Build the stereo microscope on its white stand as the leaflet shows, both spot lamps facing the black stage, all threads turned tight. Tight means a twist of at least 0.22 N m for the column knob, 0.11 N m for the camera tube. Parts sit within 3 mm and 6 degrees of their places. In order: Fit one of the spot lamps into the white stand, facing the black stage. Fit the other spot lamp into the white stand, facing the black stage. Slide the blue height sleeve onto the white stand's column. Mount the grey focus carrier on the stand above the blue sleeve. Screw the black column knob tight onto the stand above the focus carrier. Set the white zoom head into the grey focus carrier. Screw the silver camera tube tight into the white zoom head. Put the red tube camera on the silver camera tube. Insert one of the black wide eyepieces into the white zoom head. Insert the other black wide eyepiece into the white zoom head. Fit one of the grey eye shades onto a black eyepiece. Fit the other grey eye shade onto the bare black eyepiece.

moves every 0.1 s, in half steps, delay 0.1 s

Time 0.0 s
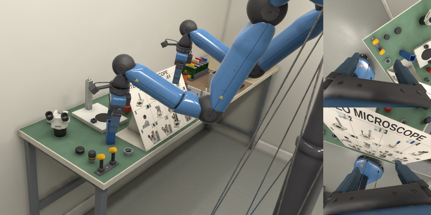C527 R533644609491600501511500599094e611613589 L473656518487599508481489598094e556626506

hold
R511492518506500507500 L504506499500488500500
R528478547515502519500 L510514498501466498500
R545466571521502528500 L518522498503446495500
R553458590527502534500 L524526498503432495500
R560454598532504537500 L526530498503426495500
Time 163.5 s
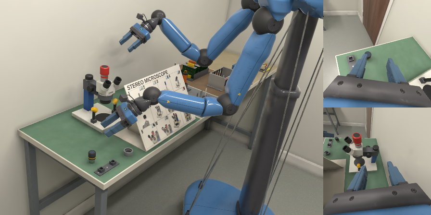C527 R470629667431558456431466563055e576642685 L463685540426561472461495592054e586650569

R520486556509512509500 L500550475491498500500
R509494530504506505500 L498524487496500500500
hold
R500500500 L500500500
hold
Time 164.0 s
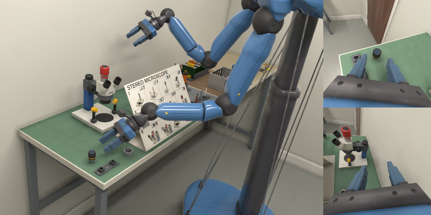C527 R473627678425555463437459566055e579643687 L463694536426559468460500592054e585650568

hold
L500498500
hold
L498496499
hold
hold
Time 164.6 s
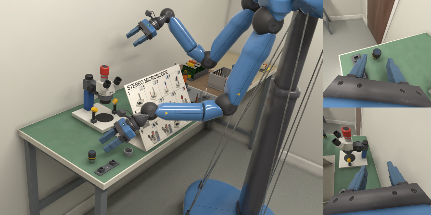C527 R473627677425556463437459566055e579643687 L463694536426559468460500592054e585650568

hold
L486514492499498502500
L469526486
L462530482
L464530483
L469526486
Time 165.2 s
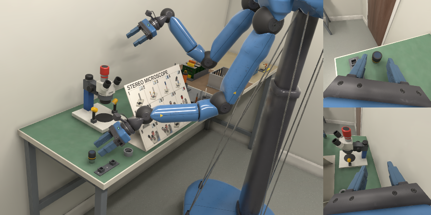C527 R473627677425556463437459566055e579643687 L456700532426558467459500591054e575646566

L474520489500500500460
L485512494500500500460
L495504497500500500460
L498500499
L498500499500500500460
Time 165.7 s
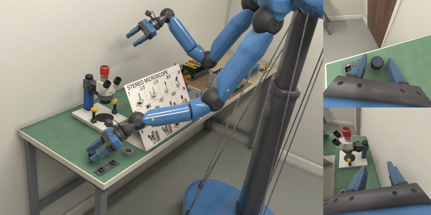C527 R473627677425556463437459566055e579643687 L452704530426558467459500591043e569644565

L500500500500500500464
hold
hold
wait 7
L502482501
L501458503
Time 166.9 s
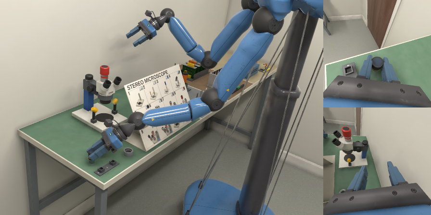C527 R473627677425556463437459566055e579643687 L452704530426558467459500591029e570644565

L494434511504496502500
L489420524509492505500
L480408541511488508500
L475406555512486511500
L472404560512486511500
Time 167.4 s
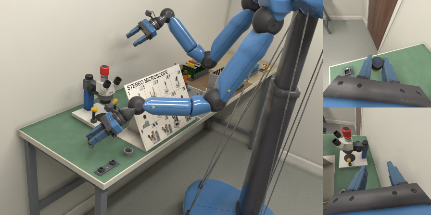C527 R474627677425555463437459566055e579643687 L448681539426557465452490587029e571645568

L472406560512484511500
L473408558515484510500
L475406559515486510500
L479408564512486511500
L487414570512484511500
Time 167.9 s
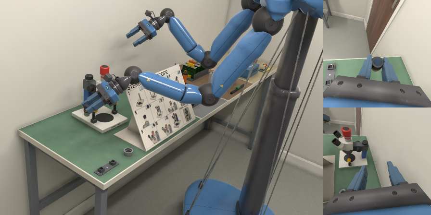C527 R473627677425556463437459566055e579643687 L441657554425555462443476578029e563641574

L508428579513484509500
L528442588513486509500
L548462589514486512500
L562482588514486512500
L569494587512486511500
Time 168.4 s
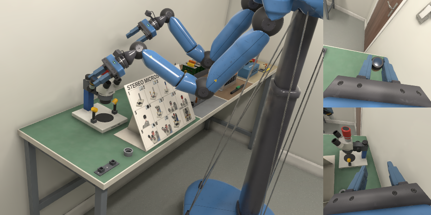C527 R473627678425556463437459566055e579643687 L448641577426552458435460565029e565641584

L566500581511486508500
L546512563510488507500
L523520542507492504500
L507516520
L500506504500500500500
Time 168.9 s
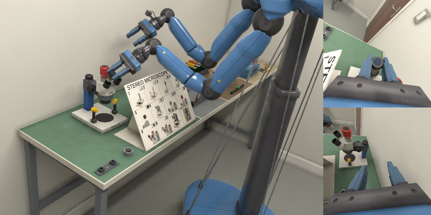C527 R474627678425555463437459566055e579643687 L461643595427551455432450554029e571643589

hold
hold
L502500501
L501504503
L498506504
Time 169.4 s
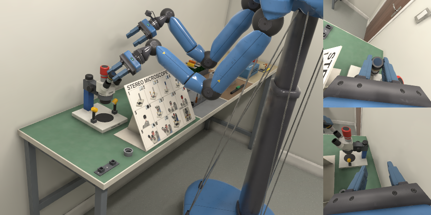C527 R474627677425555463437459566055e579643687 L461644595427551455432450554029e571643589

L495508504
L495508504502500501500
L495508504
L496508503
L498508504
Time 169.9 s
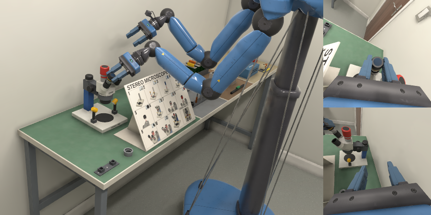C527 R473627677425556463437459566055e579643687 L459647596427551455432450554029e570643590

L498508504
L495510504
L495510504
L496508503
L498508504
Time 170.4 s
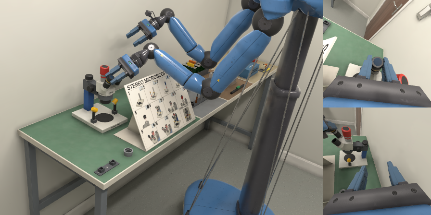C527 R473627677425556463437459566055e579643687 L458649597426551455432450554029e570643590

L498508504
L498506504
hold
L499502502
hold
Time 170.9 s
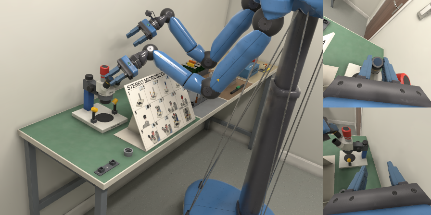C527 R474627677425555463437459566055e579643687 L458651597426551455432450554029e570642590

hold
L500502500500502500514
hold
hold
hold
L500500500
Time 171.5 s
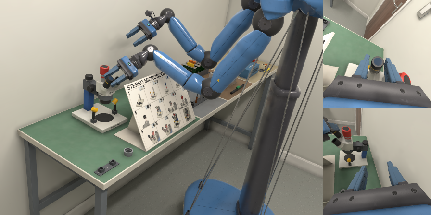C527 R473627678425556463437459566055e579643687 L457651598426551456433450555043e570643590

hold
L511492506
L529478518
L540460515505498503500
L537440495519496508500
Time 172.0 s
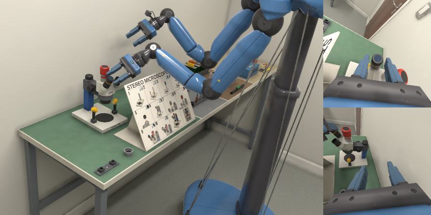C527 R473627677425556463437459566055e579643687 L463646600426551456433448553043e573644590

L523428465531494510500
L499424434539494512500
L484432423536494513500
L484448437528494511500
L490466460519496508500
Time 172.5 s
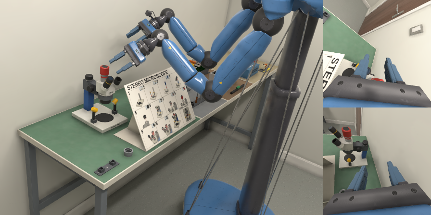C527 R473627677425556463437459566055e579643687 L463628585422555469437428530043e570644584

L497484485
L501496498502500501500
hold
hold
B500503500
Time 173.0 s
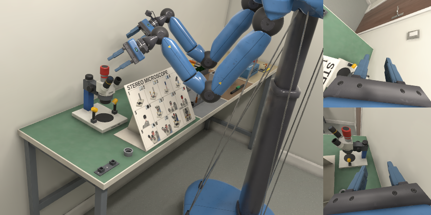C527 R474627678425555463437459566055e579643687 L463626583421555471438426527043e569643583

B498513500
B496526500
B495536500
B494541500
B494539500
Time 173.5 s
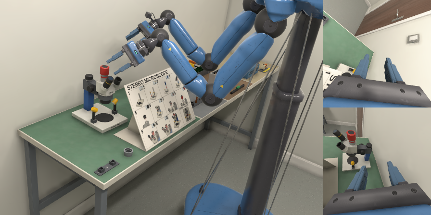C527 R474627663425555463437459566055e580643672 L463626569422555471438426527043e570643568

B495530500
B498516500
hold
hold
hold
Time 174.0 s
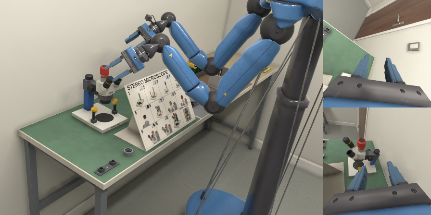C527 R474627654425556463437459566055e580643664 L463626560421555471438426527043e570643559

hold
R501496489502500501500
hold
hold
hold
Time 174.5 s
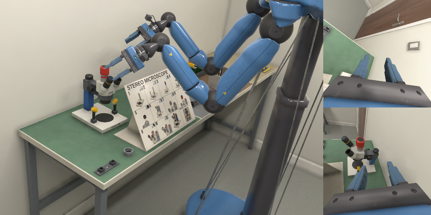C527 R474626653425555463437458566055e580643664 L464626559422555471438426527043e570643560

hold
hold
R509524514496508498500
R520550527493518496500
R527572542488526496500
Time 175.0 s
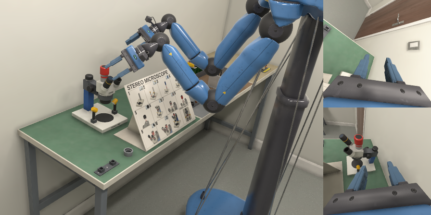C527 R476632658424556467441462571055e585646663 L463626560422555471438426527043e570643560

R531584553485530494500
R535592557486530492500
R536594556486532492500
R541594551486532492500
R548592546486532492500
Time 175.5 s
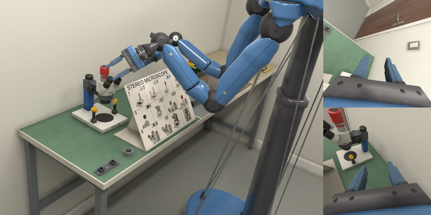C527 R486658672420557482463476590055e605651661 L463626560422555471438426527043e570643560

R557588542485532494500
R565584539485532494500
R573582533486532492500
R578578528486532492500
R579572522486532492500
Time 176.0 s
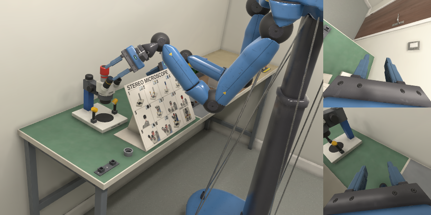C527 R505681682421561498491492599055e625652654 L463626560422555471438426527043e570643560

R576566518488530493500
R562554515491524495500
R544538510493516496500
R522518505496508498500
R506506501
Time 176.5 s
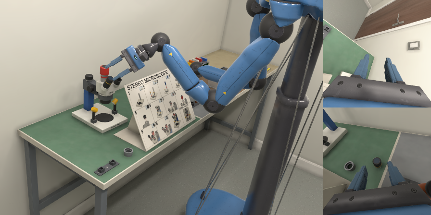C527 R519693686424564508510500599055e637650648 L464626560421555471438426527043e570643560

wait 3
R500498500
hold
R498498499
hold
R500498500
